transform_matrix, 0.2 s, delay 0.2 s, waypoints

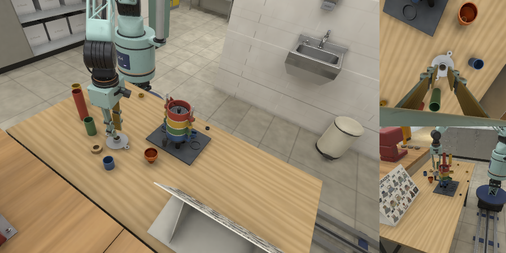R 716 554 87, 0 0 -100, 95 31 0, 34. Base. Camera 1126 1112 774, -64 -32 -70, -54 83 11
matrix: -0.314 0.950 0.001 0.716 0.949 0.314 0.005 0.554 0.004 0.002 -1.000 0.087; gripper: 0.034
base: 0.000 0.000 0.000

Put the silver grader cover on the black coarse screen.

matrix: -0.313 0.950 0.002 0.716 0.950 0.313 0.006 0.554 0.005 0.004 -1.000 0.053; gripper: 0.054
base: 0.000 -0.001 0.000
